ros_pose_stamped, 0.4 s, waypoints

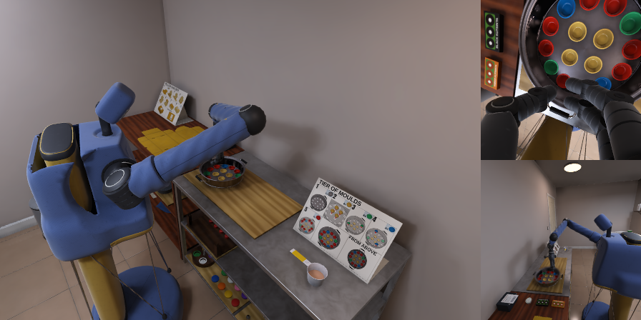R 595 173 166, -11 21 -97, 42 -87 -24, 11, tips 0 -17 176, 15 16 178, -15 16 178. Base. Camera 60 -1252 1093, 39 76 -52, 90 -44 2
pose: {position: {x: 0.5952, y: 0.1729, z: 0.1659}, orientation: {x: -0.968, y: -0.221, z: 0.031, w: 0.118}}
gripper: {position: 0.0107}
thumb: {thumb_x: 0.0000, thumb_y: -0.0174, thumb_z: 0.1765}
index: {index_x: 0.0152, index_y: 0.0159, index_z: 0.1777}
middle: {middle_x: -0.0152, middle_y: 0.0157, middle_z: 0.1778}
base: {forward: 0.0000, left: 0.0000, turn_left: 0.000}

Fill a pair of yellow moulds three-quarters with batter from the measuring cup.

pose: {position: {x: 0.6002, y: 0.1361, z: 0.1656}, orientation: {x: -0.973, y: -0.196, z: 0.015, w: 0.117}}
gripper: {position: 0.0470}
thumb: {thumb_x: 0.0000, thumb_y: -0.0389, thumb_z: 0.1765}
index: {index_x: 0.0152, index_y: 0.0367, index_z: 0.1777}
middle: {middle_x: -0.0152, middle_y: 0.0365, middle_z: 0.1778}
